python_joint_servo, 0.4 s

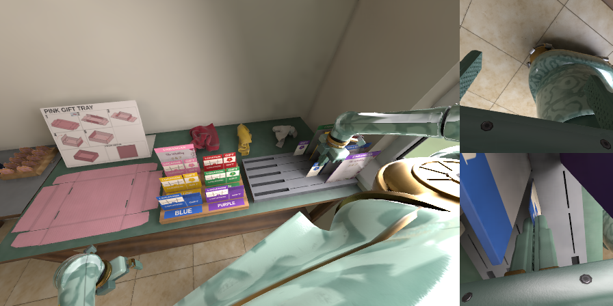R joints 72 101 -102 99 107 -65 -52, 254 -591 915, 0 0 -100, -93 37 0, 0. L joints 1 5 -1 95 41 -111 38, 346 264 736, 0 0 -100, 0 -100 0, 110. Torso joints 398. Base. Head -32 48. Camera 113 -42 1434, 57 -35 -74, -53 -85 0
right.servo_j([1.253, 1.763, -1.776, 1.731, 1.859, -1.139, -0.912])
right.gripper.move(0.000)
left.servo_j([0.014, 0.093, -0.022, 1.656, 0.721, -1.940, 0.660])
left.gripper.move(0.110)
torso.move(0.398)
base.move(0.000, 0.000, 0.000)
head.move(-0.559, 0.837)

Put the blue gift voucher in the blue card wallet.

right.servo_j([1.263, 1.812, -1.704, 1.781, 1.895, -1.237, -0.880])
